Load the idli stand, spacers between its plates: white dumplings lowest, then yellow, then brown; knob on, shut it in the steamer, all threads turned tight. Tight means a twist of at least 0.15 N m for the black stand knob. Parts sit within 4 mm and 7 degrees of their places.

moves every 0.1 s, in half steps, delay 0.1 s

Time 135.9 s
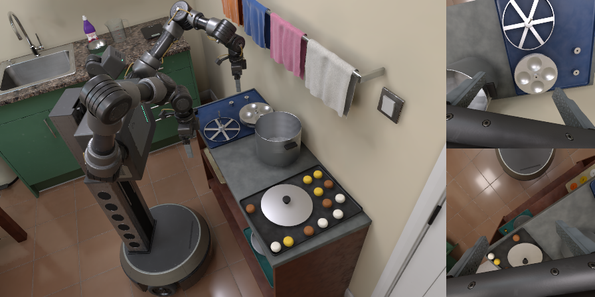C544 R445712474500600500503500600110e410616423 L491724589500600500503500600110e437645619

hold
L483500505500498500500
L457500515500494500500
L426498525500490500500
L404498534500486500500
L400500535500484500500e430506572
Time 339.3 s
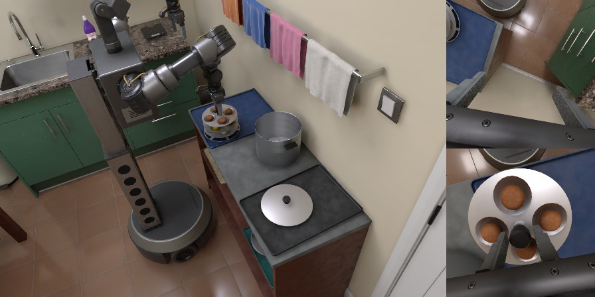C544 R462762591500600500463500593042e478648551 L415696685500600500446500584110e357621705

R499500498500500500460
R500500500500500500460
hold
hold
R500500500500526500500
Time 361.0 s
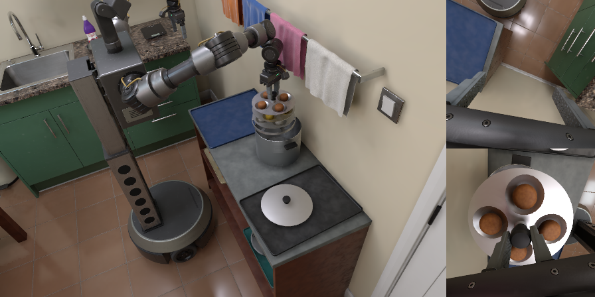C544 R530714543500600500426500433030e484631502 L415696685500600500446500584110e357620705

R518512497e506514513
Re502504508
hold
hold
hold
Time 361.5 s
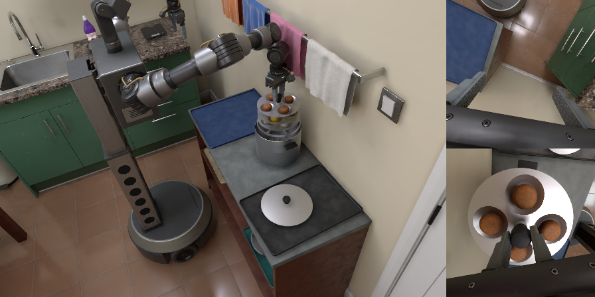C544 R534717542500600500426500433030e485635505 L415696685500600500446500584110e357620705

hold
hold
R496492501
R496490501
R496490501
hold
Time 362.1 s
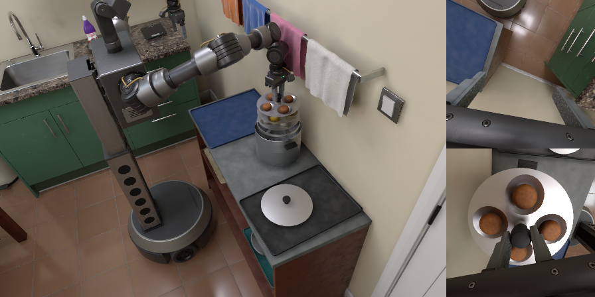C544 R534717543500600500426500433030e485634505 L415696685500600500446500584110e357620705

hold
R495514497
R494540494502502499500
R494564494
R497574497
R498578501
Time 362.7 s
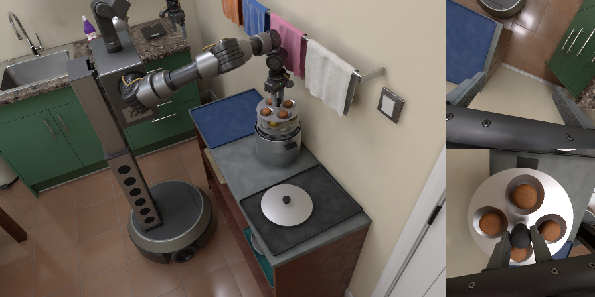C544 R533725542501600500426501433030e487639502 L415696685500600500446500584110e357620705

R496574501
R496562501
R496550501
R496538499
R498528499
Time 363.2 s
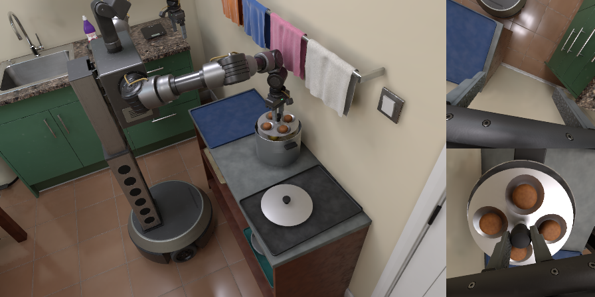C544 R533745542500600500426500433030e491652502 L415696685500600500446500584110e357620705

R498512499
hold
hold
hold
hold
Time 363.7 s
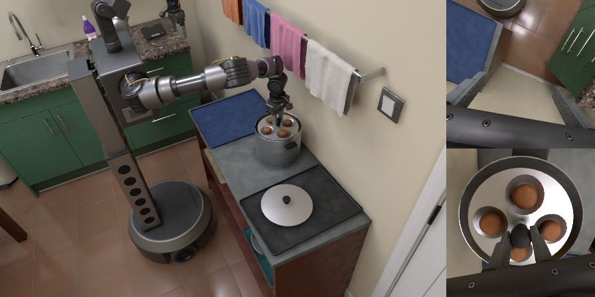C544 R533750542500600500426500433030e491655503 L415696685500600500446500584110e357620705

hold
R498514501e504524499
R498534501e506542500
R497544497
R499538498
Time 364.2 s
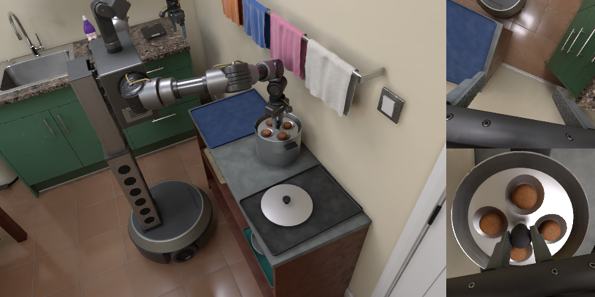C544 R533756542500600500426500433030e492660502 L415696685500600500446500584110e357620705

R498530499
R498518501
R499504502
R496496501
hold
